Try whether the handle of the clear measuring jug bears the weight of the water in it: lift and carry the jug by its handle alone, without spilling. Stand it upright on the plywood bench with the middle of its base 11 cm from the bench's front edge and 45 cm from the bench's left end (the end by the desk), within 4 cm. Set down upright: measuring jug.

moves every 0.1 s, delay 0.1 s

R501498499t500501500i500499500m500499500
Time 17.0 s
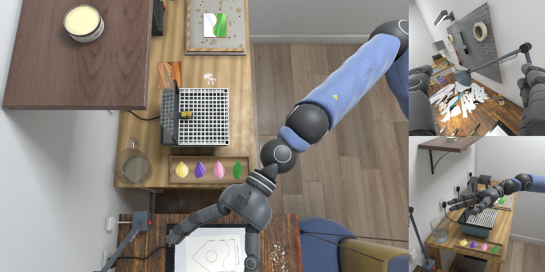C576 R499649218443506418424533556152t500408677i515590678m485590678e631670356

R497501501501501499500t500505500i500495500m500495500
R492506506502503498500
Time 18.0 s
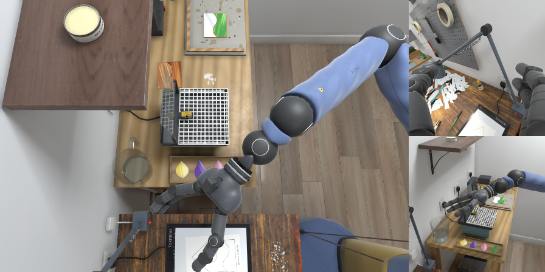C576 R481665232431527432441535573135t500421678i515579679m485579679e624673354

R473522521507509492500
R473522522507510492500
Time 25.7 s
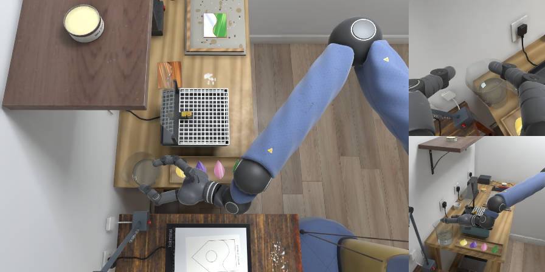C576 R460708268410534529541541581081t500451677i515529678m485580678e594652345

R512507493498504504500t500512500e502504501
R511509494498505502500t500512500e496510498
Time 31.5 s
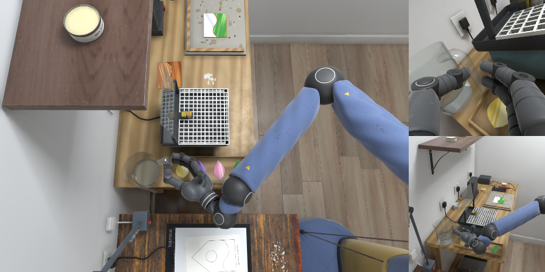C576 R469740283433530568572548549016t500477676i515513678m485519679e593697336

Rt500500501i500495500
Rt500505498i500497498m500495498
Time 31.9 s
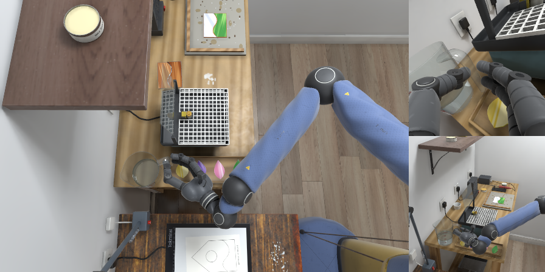C576 R469740283433530568572548549012t500478676i515508677m485518678e593697336

Rt500525488i500484492m500478491
R501496499t500525489m500477491
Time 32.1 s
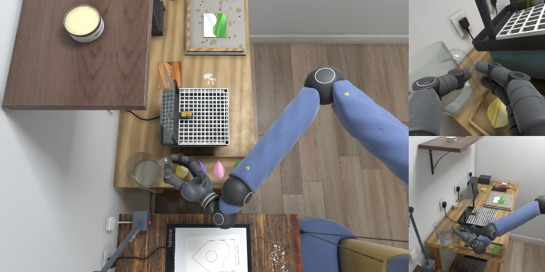C576 R469740283434530569573548549008t500481675i515505676m485517678e593697336

R502492498
R503486497t500524489
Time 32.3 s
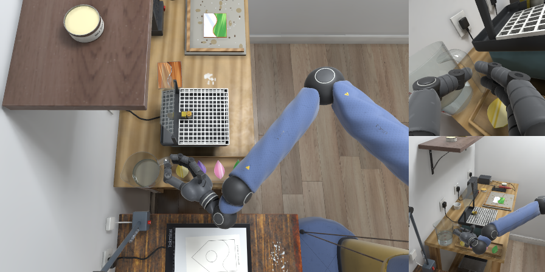C576 R469739283434530569573548549007t500481675i515505676m485517678e593697336

R504479497m500476490
R504475497
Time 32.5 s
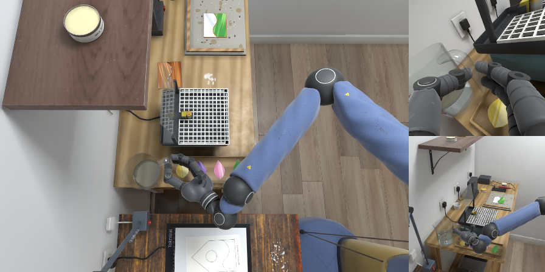C576 R469737282434530569573547550007t500482675i515505676m485518678e594699336

R506475495
R505479496
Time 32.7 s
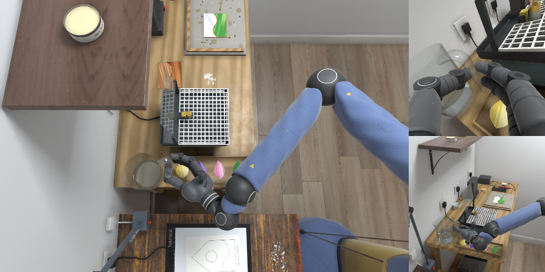C576 R470732282434531569573547550007t500482675i515505676m485518678e595700336

R503489497
R501494498
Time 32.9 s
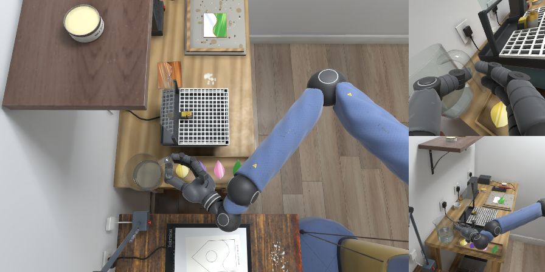C576 R471729282434531569573547549007t500482675i515505676m485518678e596701336

hold
hold
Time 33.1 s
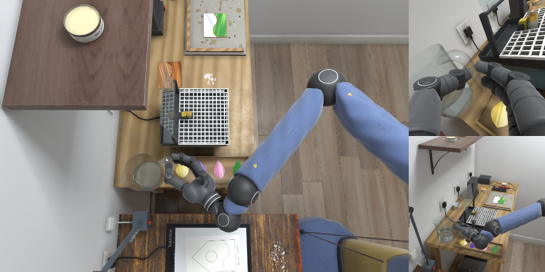C576 R471729281434530569573547550007t500482675i515505676m485518678e596701336

R501497499500500503500
R502496498
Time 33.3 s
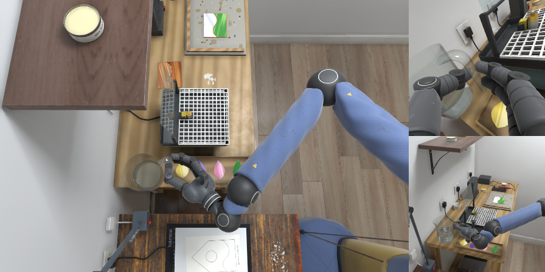C576 R471729281434530569573547550007t500482675i515505676m485518678e596701336

R508492494
R516487491
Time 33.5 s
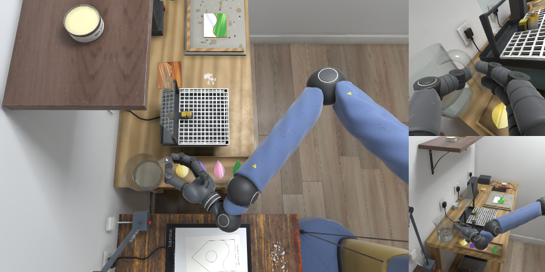C576 R471728281433529569572548550007t500482675i515505676m485518678e596699336

R523482493499498502500
R526478497499496502500
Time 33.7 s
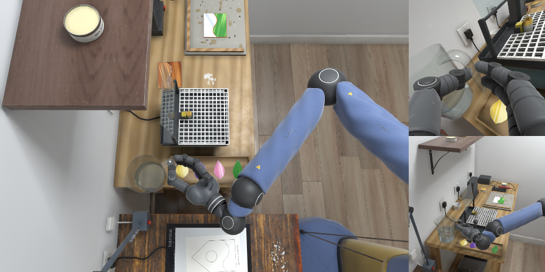C576 R475726279433529569572548550007t500482675i515505676m485518678e597701336

R530476502499493502500
R531475505499491502500
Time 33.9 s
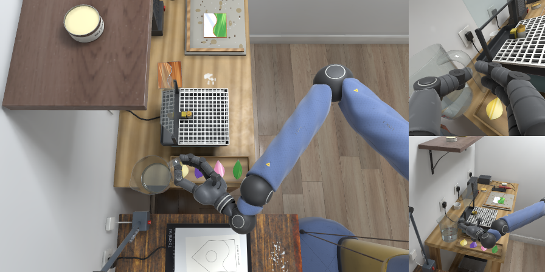C576 R480722279431529566570548552007t500482675i515505676m485518678e601700339

R533474510500489501500
R533473514500489501500
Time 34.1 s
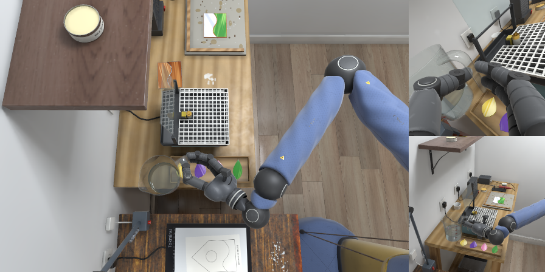C576 R487718281426529561566548557007t500482675i515505676m485518678e609695344

R532474517499489502500
R530475518499489502500t500522490m500474489e560445524
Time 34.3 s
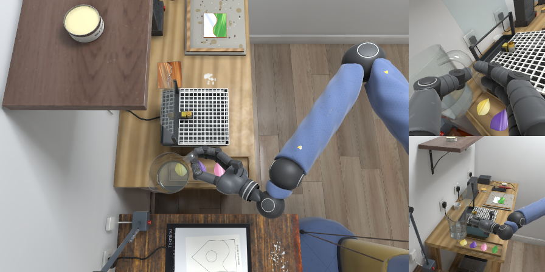C576 R493713284422529555562548563007t500482675i515505676m485518678e619687350

R522480514499491501500e547454516
R513487508499494501500e528467508
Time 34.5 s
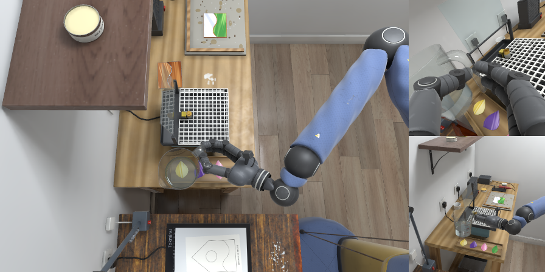C576 R499709288418529549556548567007t500482675i515505676m485518678e631676355

R506490504499497501500e516473504
R504493502499498500500e517474504
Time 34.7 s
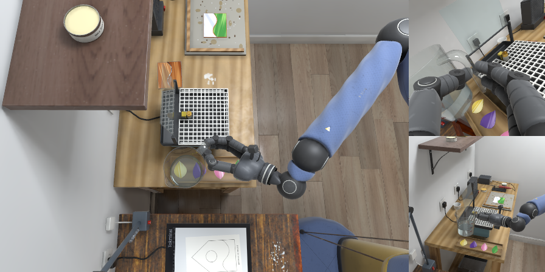C576 R501707290416529546554548569007t500482675i515505676m485518678e637670357

R506491504e519472504
R508488507499498502500
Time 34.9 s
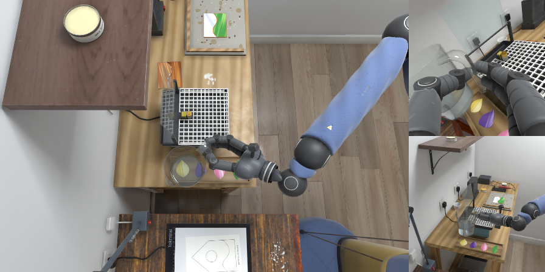C576 R501708291416530545554548570007t500482675i515504676m485518678e639665358

R508488507499498502500
R507491505499498502500
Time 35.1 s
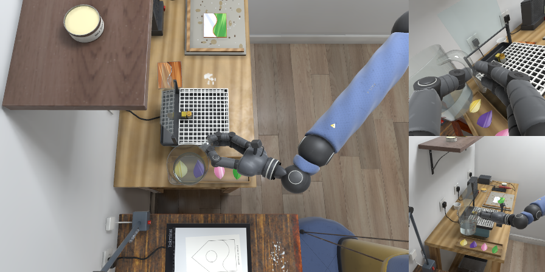C576 R503706292415530543553548570007t500482675i515505676m485518678e643660359

R506492504499498502500
R505492504499497502500
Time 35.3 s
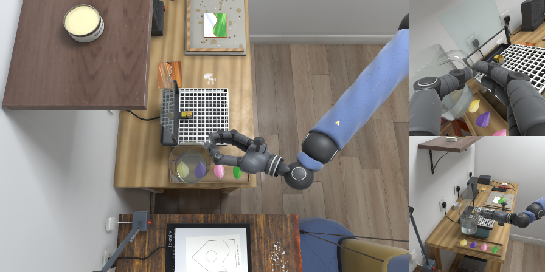C576 R504705294414529542552548571007t500482675i515504676m485518678e646658359

R509489511499496501500
R516485523499494501500
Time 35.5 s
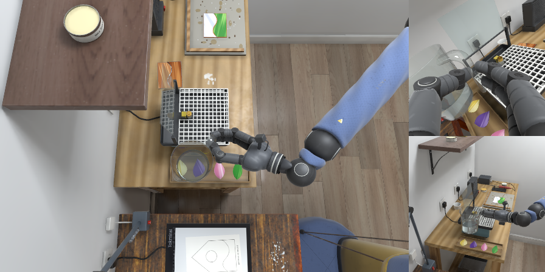C576 R505704295413529540550548572007t500482675i515504676m485518678e649655359

R523481534499494501500
R525482540499494501500
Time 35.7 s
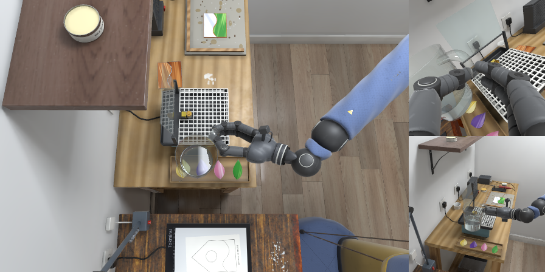C576 R509702301412529537547548574007t500482675i515504676m485518678e657647360

R522485543498495501500
R519488547
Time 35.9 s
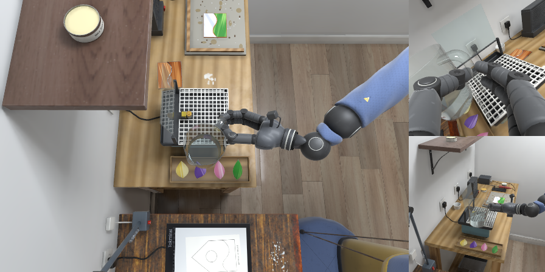C576 R513698309410529533544548576007t500482675i515504676m485518678e669635358

R518490550499499501500
R517492551
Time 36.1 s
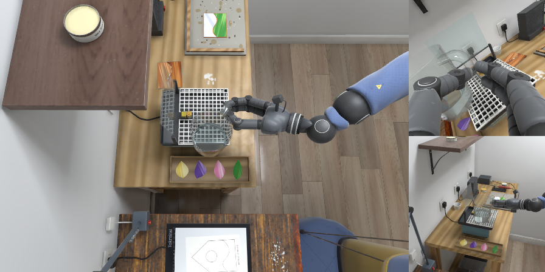C576 R518696322410529532542548577007t500482675i515504676m485518678e682621354

R516493552
R515494551499501501500e524479488
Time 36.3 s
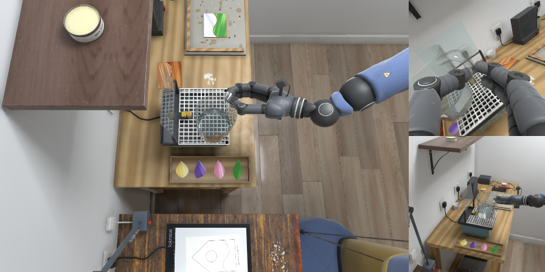C576 R520696330410529531542548577007t500482675i515504676m485518678e686617352

R514496551499502501500e521485491
R514497551498503501500e515489492
